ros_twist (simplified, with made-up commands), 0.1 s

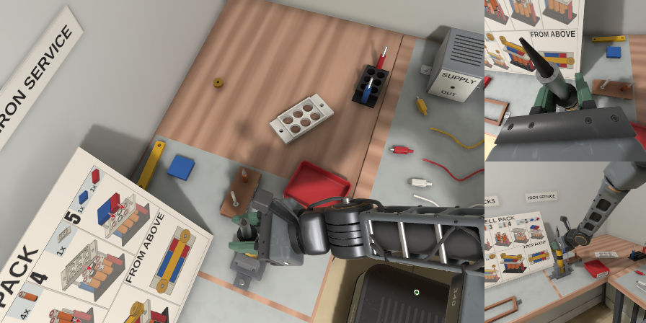R 584 5 173, 86 21 -47, 24 -97 0, 33. Camera 480 141 828, 21 -36 -91, -94 -34 -8

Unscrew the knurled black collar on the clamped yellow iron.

twist: {linear: {x: -0.002, y: 0.006, z: 0.010}, angular: {x: -0.01, y: 0.00, z: 1.05}}
gripper: {position: 0.024}
